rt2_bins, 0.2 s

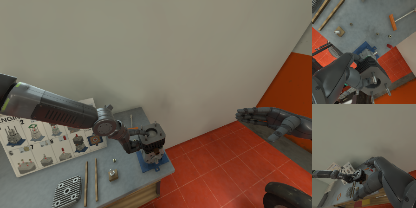R 279 -352 371, 1 98 -17, 100 -2 -6, 96, tips 15 -12 123, 21 106 124, 4 106 125, -13 107 122, -28 104 102. L 412 -15 188, 20 -89 -42, 8 -41 91, 42, tips 17 -23 123, 23 -81 126, 5 -80 125, -10 -43 56, -22 -42 51. Base. Camera 76 -15 639, 79 -12 -61, -15 -99 0

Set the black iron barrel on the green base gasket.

0 128 128 128 128 128 128 0 128 128 128 128 128 128 128 128 128 128 128 128 128 128 128 128 128 128 128 128 128 138 129 129 128 128 127 128 128 126 128 128 128 128 128 128 128 128 128 128
